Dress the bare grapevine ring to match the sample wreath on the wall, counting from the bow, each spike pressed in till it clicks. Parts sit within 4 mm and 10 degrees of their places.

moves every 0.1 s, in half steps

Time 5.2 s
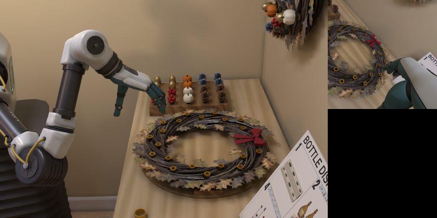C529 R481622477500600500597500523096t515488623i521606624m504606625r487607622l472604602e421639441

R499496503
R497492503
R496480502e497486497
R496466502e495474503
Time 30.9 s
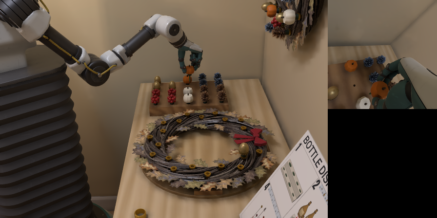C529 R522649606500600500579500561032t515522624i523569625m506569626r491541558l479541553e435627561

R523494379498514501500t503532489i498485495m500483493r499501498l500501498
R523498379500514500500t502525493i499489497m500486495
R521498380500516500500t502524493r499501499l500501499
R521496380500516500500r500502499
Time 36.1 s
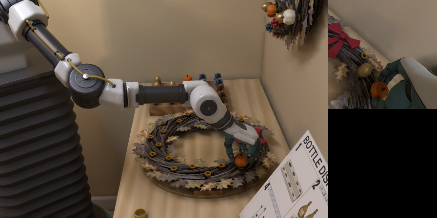C529 R551665475500600500600500506032t515521624i524568625m506568625r490543555l478542551e447606484

Rt500499500i500501500m500501500
R496488502t500497500i500503500m500503500
R495460504t500496500i499505500m500505500
R493432514500498500500t500495500i500508500m500508500r500498504l500498504
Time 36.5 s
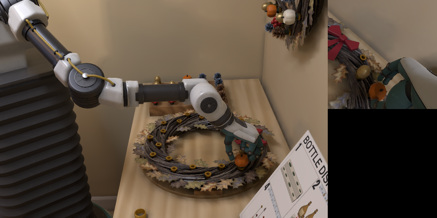C529 R551662475500600500600500506040t515517624i523572625m506572625r490543555l478542551e447605483

R486430551500492500500t500497500i500505500m500506500r500499503l500499503
R478448590500484500500t500499500m500503500r500498507l501498506
R473472618500482500500t500501500r500499504l500500503
R475486626500480500500t500502500l500500503
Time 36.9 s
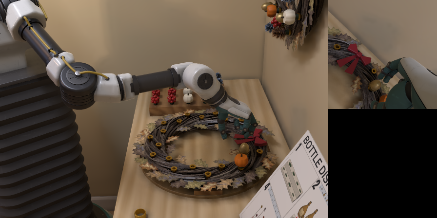C529 R547653492501600499599500515046t515515624i524576625m506577625r490541562l478540556e443602477

R476498628501482502500i500501500r500500502l500500502
R476500628503480501500r500500502
R475500626503482501500r500500502
R475500626500480500500r500500502l501500501
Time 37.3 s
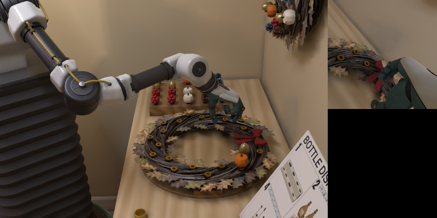C529 R543654515500600500596500527045t515517624i524577625m506577625r490541564l478540558e442611484

R476500628500482500500r500500502
R474500629500480500500
R474500629500482500500l500499501
R476500628500480500500
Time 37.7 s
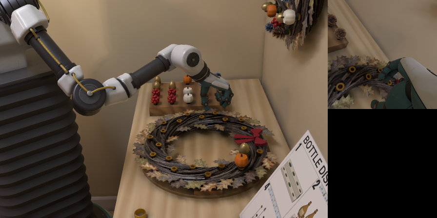C529 R538654539500600500592500538045t515517624i524577625m506577625r490541566l479539559e442622500

R476500628500482500500
R475500626500480500500
R475500626500482500500
R475500626500480500500
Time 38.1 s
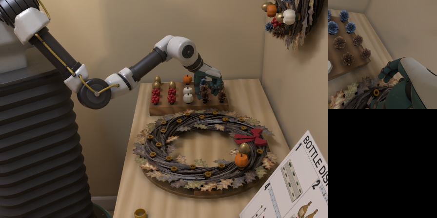C529 R533655563500600500587500550045t515517624i524577625m506577625r490541566l479539560e442629521

R475498626500482500500
R474500625500482500500
R473498627500482500500
R473500627500480500500
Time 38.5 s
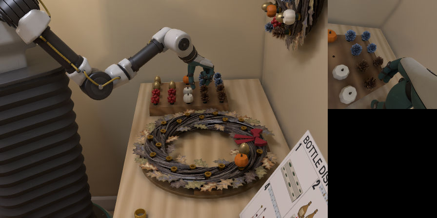C529 R529656587500600500580500560045t515517624i524577625m506577625r490541566l479539560e440630542

R473498627500480500500
R475500626500480500500
R475498626502482499500
R475500626502482499500
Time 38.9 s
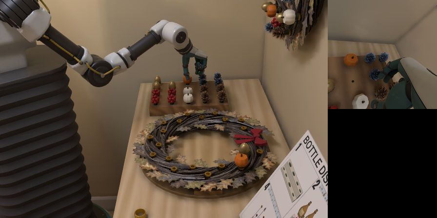C529 R524656610500600500572500569045t515517624i524577625m506577625r490541566l479539560e438626560

R474500625501482497500
R475504617499482498500
R478510596500482500500
R483514572500482500500
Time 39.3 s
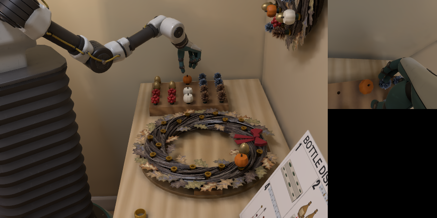C529 R520658631500600499563501577045t515517624i524577625m506577625r490541566l479539560e437619574

R489510538
R494502516502494499500
hold
hold
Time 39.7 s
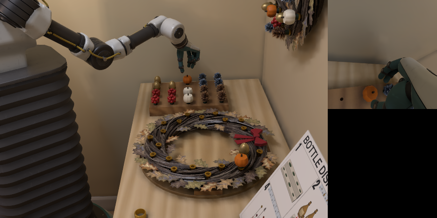C529 R519659634500600500560500580045t515517624i524577625m506577625r490541566l479539560e437617576

hold
hold
hold
R499498498
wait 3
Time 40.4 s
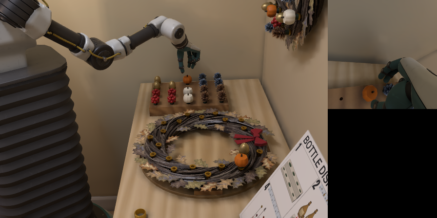C529 R520659634500600500560500580045t515517624i524577625m506577625r490541566l479539560e438617576

R496516502
R498536501
R498550501
R498546501
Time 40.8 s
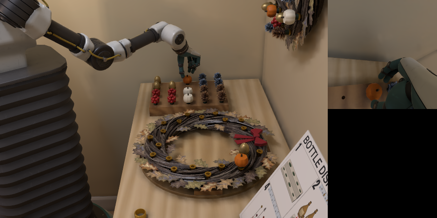C529 R520666634500600500560500580045t515517624i524577625m506577625r490541566l479539560e438617575

R496536502
R496526500
R497512499
hold
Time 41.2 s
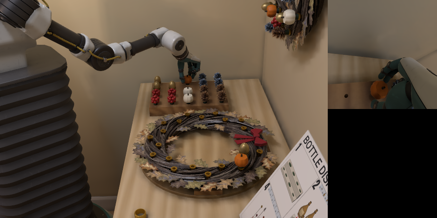C529 R520671634500600500560500580045t515517624i524577625m506577625r490541566l479539560e438617575

hold
R496496502
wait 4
R496496502
hold
hold
hold
Rt500506500i500495500m500494500
Rt500503500i500500501m500499500
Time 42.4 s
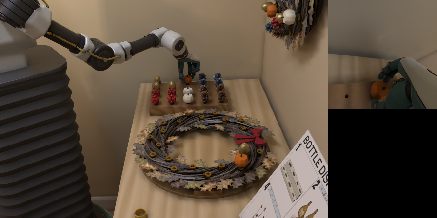C529 R519671634500600500560500580041t515519624i524575625m506574625r490541566l479539560e438617575

Rt501514498i500494500m500494499r500500498l500500498
Rt500504500i500496500m500495500r500499500l501500500
Rt500499500i500495500m500498500
Rt500504499m500497499r500500501
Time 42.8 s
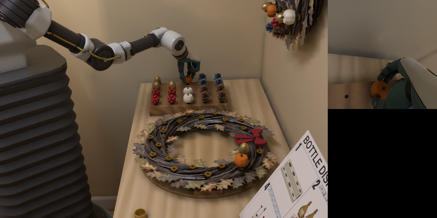C529 R519671634500600500560500580036t515521624i524571625m506573626r490540566l479539559e438617575

Rt501520495i499493498m500493497r500501498l500501498
Rt503534489i498487496m500487495r500500497l500500497
R497492499t503534488i498485496m499485495r500500497
R497466499t503533488i498483496m499483494r500500497l500500498
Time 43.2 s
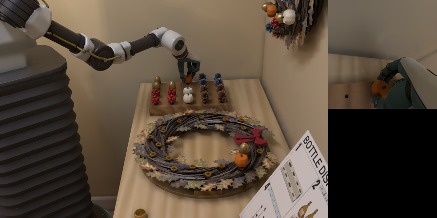C529 R519671634500600500560500580032t516525624i523571625m506573625r490540563l479539557e438617575

R497434497m499482494r500500497l501501498
R495408485l501501498
R491404462t503533487r500500497l500501498
R488422431
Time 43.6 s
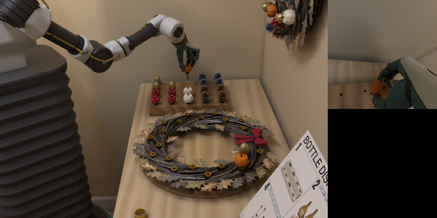C529 R519655630500600500560499580032t516525624i523571625m505572625r491540560l479540554e436619574

R484446404r500501497l500500498
R481468388
R480480381l500501498
R480486381498500501500r499501499
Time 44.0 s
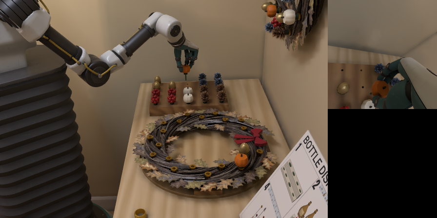C529 R516649609501600500560499580032t516525624i523571625m505572625r491541557l479541552e435627562

R480486381
R479484384
R480484381r500501499l500500499
R480486381
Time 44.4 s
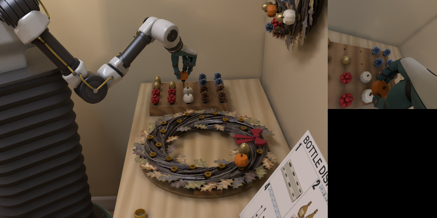C529 R513647587501600500560500580032t516525624i523571625m505572625r490542556l478542551e435633542

R480486381
R480486381
R481484383
R482484394
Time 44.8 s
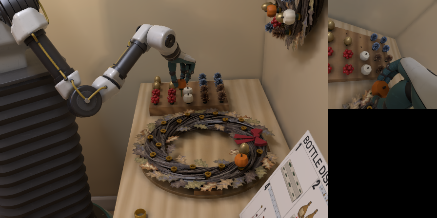C529 R510645565501600500560500580032t516525624i523571625m505572625r490542556l478541551e436631511

R483486402
R485488416
R486488427
R491490451
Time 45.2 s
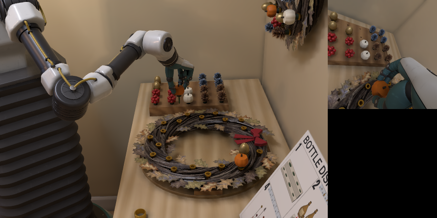C529 R508643549500600500560500580032t516525624i523571625m505572625r490542556l478541551e436612479

R494494478
hold
hold
hold
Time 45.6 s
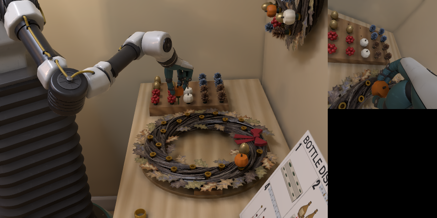C529 R507643547500600500560500580032t516525624i523571625m505572625r490542556l478541551e436604473

hold
Rt502533487m501483494r500501500
R501498502
hold
R501498502
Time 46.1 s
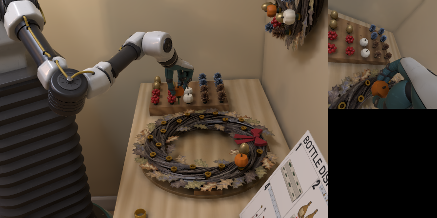C529 R508643547500600500560500580032t515525624i524571625m507573625r490543556l478541551e436604473

hold
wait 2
B499503494
B496509479
B493516461
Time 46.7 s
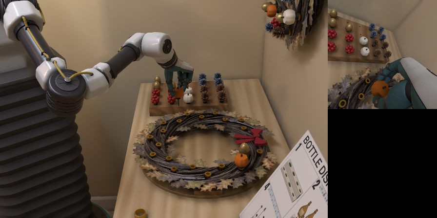C529 R507643544500600500562500578032t515525624i524571625m507573625r490543556l478541551e432604472

B491520449
B491520449
B492517459
R504500500 B496509478
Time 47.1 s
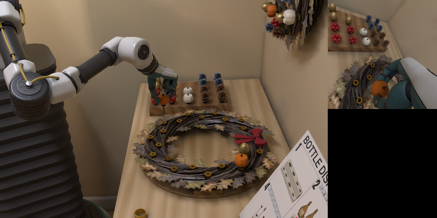C529 R493642532500600500572500570032t515525624i524571625m507573625r490543556l478541551e412604469

hold
hold
hold
hold
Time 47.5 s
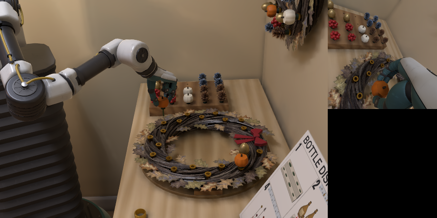C529 R494643529500600500573500568032t515525624i524571625m507573625r490543556l478541551e410604469

hold
hold
hold
hold
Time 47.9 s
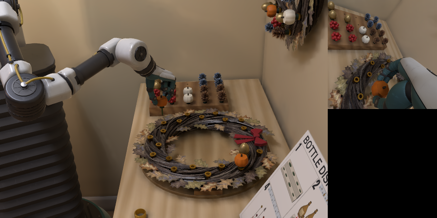C529 R493643530500600500573500569032t515525624i524571625m507573625r490543556l478541551e410604469

hold
Rt504533487i498483495
hold
R498506505
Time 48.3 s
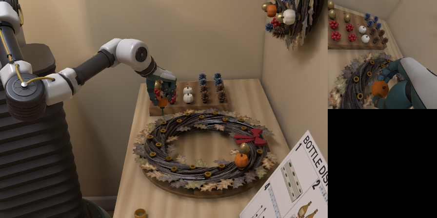C529 R494643530500600500573500569032t516525624i524571625m507573625r490543556l478541551e410604469

R497532508
R497558508
R498570505
R499566503
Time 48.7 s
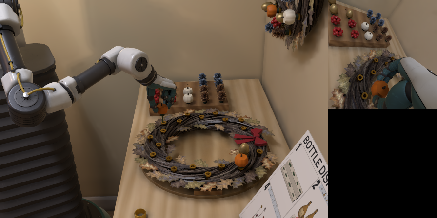C529 R493652531500600500573500569032t516525624i524571625m507573625r490543556l478541551e407614475

R501556502
R499548503
R499542503
R499538503
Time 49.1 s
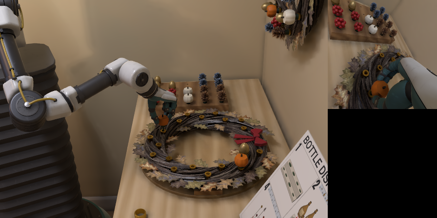C529 R493662531500600500573500569032t516525624i524571625m507573625r490543556l478541551e404621481

R499534503
R499528503
R498526501
R500528500
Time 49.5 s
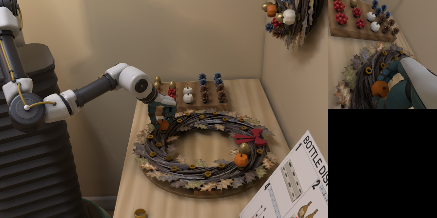C529 R493666531501600500573499569032t516524624i524570625m507572624r490543556l478541551e403624484

hold
R500520500
R500510500
R500498500
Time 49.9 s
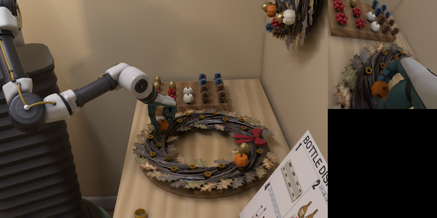C529 R493666531501600500573500569032t516524624i524569625m507571624r490543556l478541551e404624484

R501492502
R499490503
R499490503
hold
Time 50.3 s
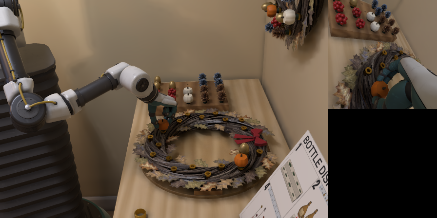C529 R493665531500600500573500569032t516524624i524570625m507572625r490543556l478541551e404623482

hold
hold
R499496503t502529490i498487496m499486495
R499498503t501513497i499494499m499494498
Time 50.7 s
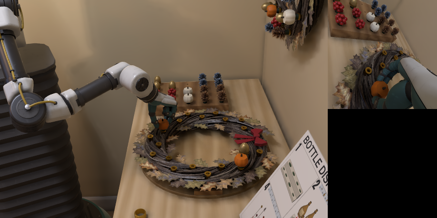C529 R493665531500600500573500569032t516524624i524570625m507572625r490543556l478541551e404623482

R499500503t500499500i500501500m500501500
R501492502t500497500i500503500m501503500
R499468503t500496500i500505500m501505500
R501444513t500494500i500506500m500506500r500498503l500499503
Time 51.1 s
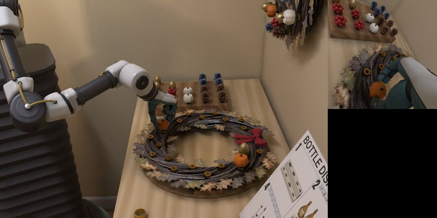C529 R494662531500600500573500569040t516520624i524574625m507576625r490543556l478541551e404622482

R506444546t499495500i500504500m499502500r500497504
R513462584t499497500r500498506l501498506
R516482611
R516494620l500500503
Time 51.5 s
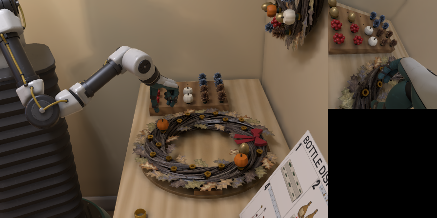C529 R496656546500600500573500568046t515516624i524577625m506577625r490541562l479539557e408630497

R516498620t500501500r500500502l500500502
R515500619r500500502l500500502
R516498616r500500502l501499502
R516500616r500500502
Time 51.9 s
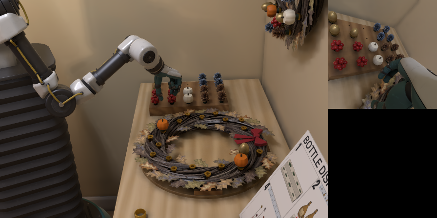C529 R499656568500600500573500569045t515517624i524577625m506577625r490541564l479539559e412638529

R515502614r500500502
R514504610
R511510590
R507512567
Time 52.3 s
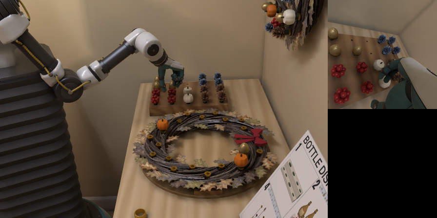C529 R502658587500600500573501569045t515517624i524577625m506577625r490540566l479539559e413635552

R502510537
hold
hold
hold
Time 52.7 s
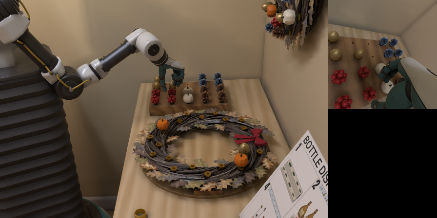C529 R502659590500600500573500569045t515517624i524577625m506577625r490540566l479539559e413634556

R498498501
R498502501t500503500i500496500m500497500
R498518501t500508499i499496500r500500499
R497536499t500503500i500497500r500499500
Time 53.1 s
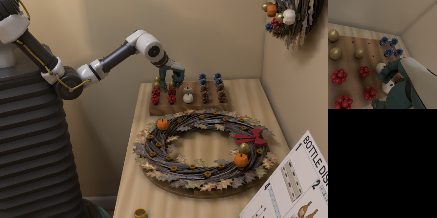C529 R502661590500600500573500569038t515521624i524573625m506574625r490540566l479539559e412635555

R497548499t501511498i499496499m500495499r500500499
R497546499t500498500i500501500m500500501r500500501
R498536501t500508499i500496500m500496499r500500499l500501499
R498526501t499494502i500502501m500502501r500500501l500500501
